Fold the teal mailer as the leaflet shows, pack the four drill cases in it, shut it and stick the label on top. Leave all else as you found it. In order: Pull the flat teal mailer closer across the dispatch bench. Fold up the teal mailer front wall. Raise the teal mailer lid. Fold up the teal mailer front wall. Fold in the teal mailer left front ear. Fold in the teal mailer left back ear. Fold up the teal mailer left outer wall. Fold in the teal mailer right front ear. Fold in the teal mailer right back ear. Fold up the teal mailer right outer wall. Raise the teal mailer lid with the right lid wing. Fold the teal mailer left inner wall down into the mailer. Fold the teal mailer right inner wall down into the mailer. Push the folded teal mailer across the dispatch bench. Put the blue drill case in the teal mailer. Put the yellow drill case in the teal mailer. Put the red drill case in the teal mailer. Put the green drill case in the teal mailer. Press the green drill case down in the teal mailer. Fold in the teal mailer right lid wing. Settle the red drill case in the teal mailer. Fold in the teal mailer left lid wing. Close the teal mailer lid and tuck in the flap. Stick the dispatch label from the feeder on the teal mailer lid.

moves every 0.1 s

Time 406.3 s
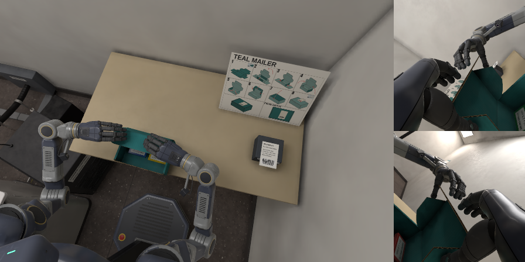C571 R461706305446564555429431510083t515496624i521593625m504593626r488594622l473596607e506735216 L422705316575564519434569528082t515504625i521407625m504407625r487405622l472403606e354734257

R503509489506500498500i500495500m500496500r500495500l500497501 L494510491506500498500i500506500m500505500r500505500l500505502
R501511487507500498500i500494500m500495499r500495500l500498501 L494511488507500498500t500502499i500505500m500505500r500505500l500504502
R499512487507500498500i500494500r500495500l500494502 L495511488507500498500t500496501m500501500r500507500l500505501
R498513487506500498500m500495500r500495500 L495512488506500498500t500493501i500503500l500505501
R498513487506500498500t501508501i500497500m500499500r500495500l500494501 L495513488506500498500t501491501i500504500m500502500r500505500l500505500
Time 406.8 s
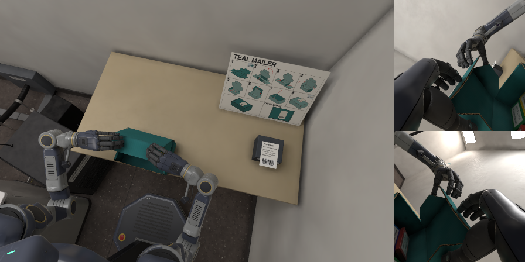C571 R461712299448558563426433502075t514497624i520587625m504586625r488586622l473588609e490739209 L419712310577558527436568537074t513501625i521414625m504410625r488414622l473415610e360738247

R498512487506500498500 L496512488507500498500l499501499
R497512487506500498500t502508501i500495500m500499500r500497500l500497500 L496512487507501499500t502495500i500503500m500503500r500503500l499500499
R497513488507500498500t501505500i500495500 L496512488507501499500t501495500i500503500m500502500r500503500l499499498
R498514489507499498500i500495500r500498500l500498500 L497513489507500498500t501495500i500503500m500503500r500503500l499499498
R498514490507499498500t500503500i500495500m500498500r500498500l499498500e465495504 L498514490507500498500t501495500i500504500m500503500r500503500l499501498
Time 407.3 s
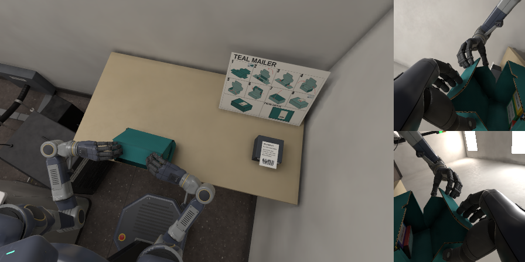C571 R460719293450551570424436492065t514504625i521584625m504585625r488582622l473583609e467739207 L417719304579550534439564546064t514495625i521418625m504415625r488419622l473418610e370740236

R498513491506500498500t501503500i500495500m500498500r500497500l499498500e467493504 L499513491506500498500t501495500i500504500m500503500r500503500l499502499
R498508494504500498500t501504500i500495500m500498500l500498500e482496502 L499508494504500499500t501495500i500504500m500503500r500503500
Rt501505500m500498500r500497500l500498500 Lt501495500i500505500m500503500r500504500l500503500
Ri500496500m500498500l500498500 Lt501495500i500505500m500503500l500503500
Rt501505500i500495500m500497500r500497500l500497500 Lt500494500m500503500r500503500l500503500
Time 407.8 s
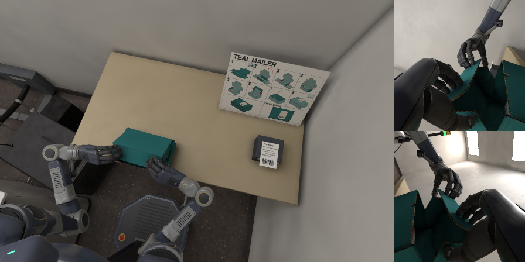C571 R459722291451548573423438489059t514507625i520580625m504582625r488578622l472580609e458738209 L416722303580548537440563549055t515491625i521423625m504420625r488424622l472423609e374740233

Rt501505500m500497500 Lt500494500i500504500m500503500r500503500l500503500
Rt501506500i500495500m500497500r500497500l500497500 Lt500494500i500504500m500503500r500501500l500503500
Rt501506500m500497500r500496500l500497500 Lt500494500i500505500m500504500r500501500l500503500
Rt501506500i500496500m500497500r500499500l500497500 Lt500494499i500505499m500504499r500502499l500504500
Rt500506499i500495499m500496499r500499500l500497500 Lt501494499i500505499m500505499
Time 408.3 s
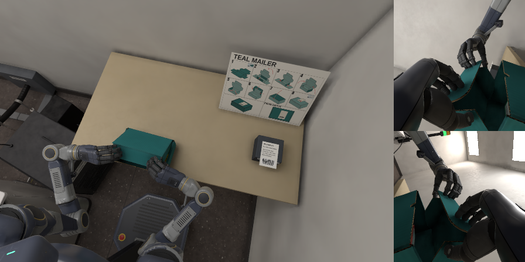C571 R459722291451548573423438489050t515512625i520575625m504578625r488576622l473575609e458738209 L416722303580548537440563549045t514486625i521428625m504424625r488426621l472428609e374740233

Rt500507499i500495499m500495499l500496500 Lt501494499i500505500m500505500r500501500l500504500
R500500499m500495500r500498499 Li500503500
Rt500506500i500497500m500495500l500497500 Lt501497500i500502500m500504500l500503500
Rt501504500l500498500 Lt500499500
Rt501502500i500500501m500497500l500498500
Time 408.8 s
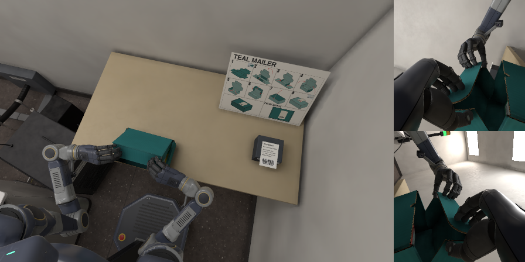C571 R459722291451548573423438489041t515516624i520569625m504575625r488574621l473570609e458738209 L416722303580548537440563549040t515484624i521432625m504426625r488427622l472432609e374740233

Rt501500500 Lt501500500i500499500
R502498499i501502500m500498500r500501501l500501500 L501500499498500501500t500501500
R508492497t500497500i501506500m500503500r500505501l500506501 L501499500495500501500
R517487494t500498500i500508500m500505500r500506500l500510500 L501499501494500502500m500502500
R528484491t500490500i500516500m500514500r500513500l500516500 L501499502494500502500t501500500
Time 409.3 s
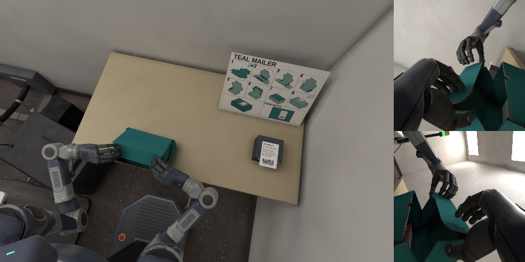C571 R465718289451548573423438489050t515513624i521577625m504579626r488580622l473578610e463739209 L416721303579552533439565545042t514485624i521431625m504426626r488426622l472432609e373740234

R537483489t500497500i500507500m500505500r500505500l500509499 L501499501495500501500
R543484488t500492500i500509500m500509500r500508500l501508499 L501500500497500501500
R544486488498500500500t500496500i500504500m500504500r500504500l500504499
R539487489494501500500t500494500i500506500m500506500r500506500l499507498 L501501500
R529490492490501499500i500504500r500504500l499506498
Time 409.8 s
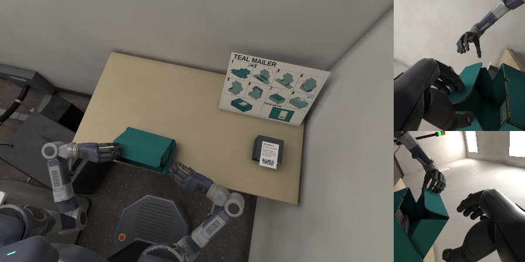C571 R487710283452553570422437494072t515503625i521590626m504590626r488591622l472591609e489739207 L416721303579553531438566543042t514486624i521431625m504426626r488426622l472432609e372740235

R514494498487501498500e533492495
R502496502484502497500t500498500i500502500m500502500r500502500l500502499e527492496
R498497502483503497500e524493499
R498498502483504497500t500498500i500502500m500502500r500502500l500502499
R498498502483504497500
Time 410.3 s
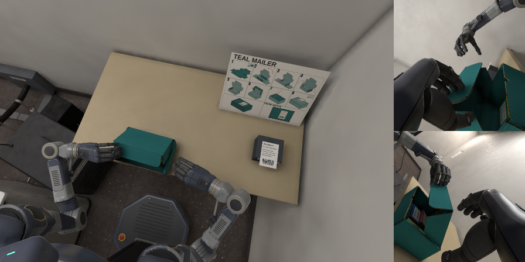C571 R489709283458575551419443517078t515500624i521593626m504593626r488594622l473592608e505735205 L416721303579553531438566543043t514486624i521431625m504426626r488426622l472432609e372740235

R498498503484504496500t500498500i500502500m500502500r500502500l499504498
R498499503484506496500t500499500
R497499502485507496500t500499500m500502500l499504498
R497498502485507496500i500501500
R497498502485508496500t500498500i500502500m500502500r500502500l499505498
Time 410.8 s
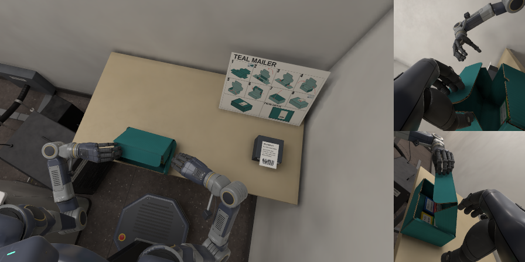C571 R488709284469590530419459542082t515498624i521595626m504595626r488595622l473593608e518729208 L416721303579553531438566543043t514486624i521431625m504426626r488426622l472432609e372740235

R498499502486509495500
R498499502487510495500l500504498e521485506
R497499502487511495500t500499500
R497499502487511495500t500499500i500501500m500502500r500502500l500503499
R497499503489512496500t500499500
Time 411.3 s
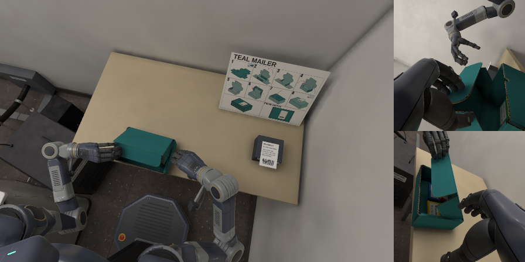C571 R488709285482598510427480566087t515496624i521597626m504598626r488598622l473597606e529720213 L416721303579553531438566543042t514486624i521431625m504426626r488426622l472432609e372740235

R497499502490513495500t500498500i500502500m500502500r500502500l499504498
R498499502491514495500
R498500502492515495500t500498500i500502500m500502500r500502500l500502499
R497500502493515495500
R497499502494516495500t500498500i500502500m500502500r500502500l500501499
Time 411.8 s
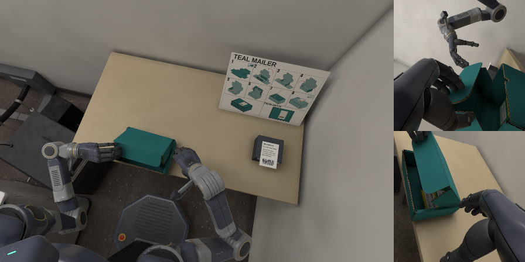C571 R487710287493600497448499586092t515493624i521600626m504600626r488601622l472600604e535713220 L416721303579553531438566543042t514486624i521431625m504426626r488426622l472432609e372740235

R497499501496516495500
R498500501497517495500t500499500i500501500m500502500r500502500l500502499
R498500501498517496500l500500501
R497499501499517496500t501498499i500502499m500502499r500502499l500500501e507487510
R498499501500517496500l500501500e511480508
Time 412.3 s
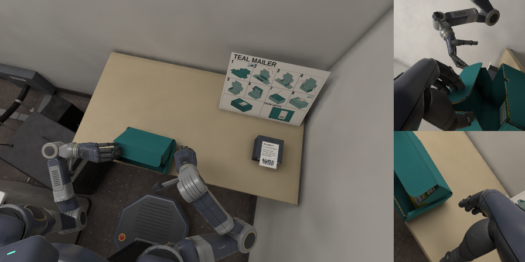C571 R486709287500600494479506598096t515491624i521601626m504603625r488603622l472601604e539707227 L416721303579553531438566543042t514486624i521431625m504426626r488426622l472432609e372740235

R498500501501514497500r500501500e510482506
R499500500501508499500t500499500i500503499m500501500
hold
hold
hold
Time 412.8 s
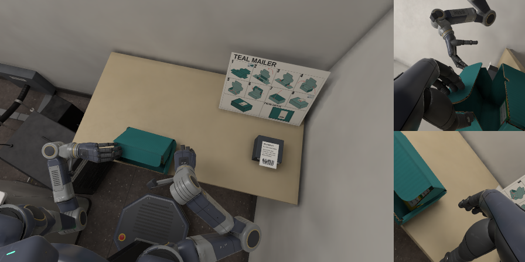C571 R486710288500600495489505599096t515490624i521601626m504604625r488604622l473601604e541702228 L416721303579553531438566543043t514486624i521431625m504426626r488426622l472432609e372740235

R478500507e498490526
R457501515499500500500e496473550
R450501519498500499500e488470559
R450500518e476480557
R449501515e468488552
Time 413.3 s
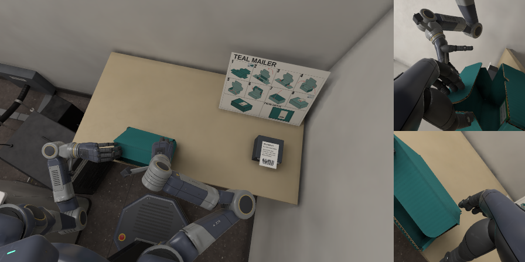C571 R463710296501600492489508599096t515490624i521601626m504604625r488604622l473601604e535692252 L416721303579553531438566543043t514486624i521431625m504426626r488425622l472432609e372740235

R450502513e464490546
R450503513e461492540
R451503513500500501500e460493534
R454505512e463494527
R461508511500500500500
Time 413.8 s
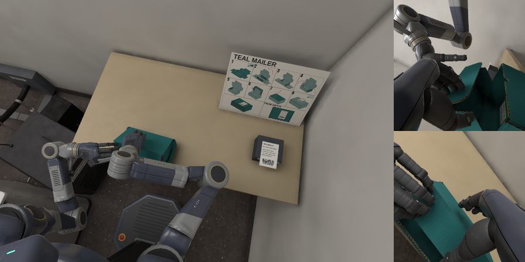C571 R436713304501600492490508599096t515490624i521601626m504604625r488604622l473601604e514687274 L416721303579553531438566543043t514486624i521431625m504426626r488425622l472432609e372740235

R478511508499500500500
R494514504498500500500
R502516503
R503516503499500501500
R502510501
